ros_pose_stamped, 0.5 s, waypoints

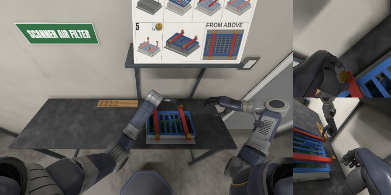R 453 -378 181, 21 31 -93, 53 76 38, 65, tips 15 7 124, 21 86 126, 4 87 125, -12 87 122, -28 89 109. L 546 -63 102, 0 0 -100, -100 9 0, 17, tips 13 -24 125, 18 -68 126, 7 -44 69, -10 -41 62, -22 -40 56. Base. Head 0 49. Camera 112 -2 685, 66 0 -75, 0 -100 0
right_pose: {position: {x: 0.4531, y: -0.3778, z: 0.1813}, orientation: {x: 0.295, y: 0.936, z: 0.184, w: 0.055}}
right_gripper: {position: 0.0645}
right_thumb: {thumb_x: 0.0146, thumb_y: 0.0069, thumb_z: 0.1244}
right_index: {index_x: 0.0207, index_y: 0.0862, index_z: 0.1256}
right_middle: {middle_x: 0.0042, middle_y: 0.0866, middle_z: 0.1252}
right_ring: {ring_x: -0.0125, ring_y: 0.0868, ring_z: 0.1219}
right_little: {little_x: -0.0279, little_y: 0.0891, little_z: 0.1093}
left_pose: {position: {x: 0.5456, y: -0.0632, z: 0.1017}, orientation: {x: -0.674, y: 0.738, z: 0.001, w: 0.000}}
left_gripper: {position: 0.0168}
left_thumb: {thumb_x: 0.0128, thumb_y: -0.0243, thumb_z: 0.1250}
left_index: {index_x: 0.0180, index_y: -0.0680, index_z: 0.1259}
left_middle: {middle_x: 0.0066, middle_y: -0.0442, middle_z: 0.0685}
left_ring: {ring_x: -0.0101, ring_y: -0.0409, ring_z: 0.0624}
left_little: {little_x: -0.0217, little_y: -0.0401, little_z: 0.0561}
base: {forward: 0.0000, left: 0.0000, turn_left: 0.000}
head: {pan: 0.001, tilt: 0.850}

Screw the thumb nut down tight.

right_pose: {position: {x: 0.4532, y: -0.3777, z: 0.1812}, orientation: {x: 0.295, y: 0.936, z: 0.184, w: 0.055}}
right_gripper: {position: 0.0644}
right_thumb: {thumb_x: 0.0145, thumb_y: 0.0064, thumb_z: 0.1243}
right_index: {index_x: 0.0207, index_y: 0.0859, index_z: 0.1256}
right_middle: {middle_x: 0.0043, middle_y: 0.0866, middle_z: 0.1251}
right_ring: {ring_x: -0.0125, ring_y: 0.0866, ring_z: 0.1218}
right_little: {little_x: -0.0279, little_y: 0.0895, little_z: 0.1090}
left_pose: {position: {x: 0.5457, y: -0.0632, z: 0.1016}, orientation: {x: -0.674, y: 0.739, z: 0.001, w: 0.000}}
left_gripper: {position: 0.0000}
left_thumb: {thumb_x: 0.0146, thumb_y: -0.0378, thumb_z: 0.1225}
left_index: {index_x: 0.0168, index_y: -0.0534, index_z: 0.1235}
left_middle: {middle_x: 0.0065, middle_y: -0.0444, middle_z: 0.0679}
left_ring: {ring_x: -0.0102, ring_y: -0.0413, ring_z: 0.0620}
left_little: {little_x: -0.0214, little_y: -0.0402, little_z: 0.0561}
base: {forward: -0.0001, left: -0.0001, turn_left: 0.000}
